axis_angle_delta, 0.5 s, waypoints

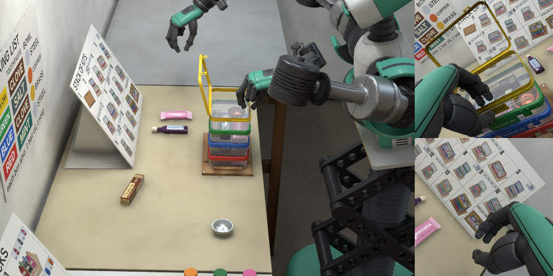R 596 -335 199, 8 3 -100, 94 34 9, 16, tips 15 31 125, 24 62 125, 6 63 125, -10 40 66, -21 39 59. L 398 -23 172, 31 -3 -95, -95 -7 -31, 14, tips 15 -32 124, 24 -62 126, 6 -61 125, -10 -42 58, -22 -41 53. Base. Camera 525 1581 1075, -1 -84 -54, -100 0 1

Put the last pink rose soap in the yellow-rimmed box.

right position: 0.2 1.2 -1.6; rotation: -0.15 0.00 0.99 8.6; gripper: 2.2; thumb: 0.0 -0.4 0.0; index: 0.0 0.4 0.0; middle: 0.0 0.4 0.0; ring: 0.0 0.0 0.0; little: 0.1 0.1 0.0
left position: 0.4 0.8 3.2; rotation: 0.01 0.94 -0.34 1.6; gripper: 1.6; thumb: 0.0 0.0 0.0; index: 0.0 -0.1 0.0; middle: 0.0 -0.1 0.0; ring: 0.0 0.0 0.5; little: 0.0 0.1 0.4
base: 0.0 0.0 0.0
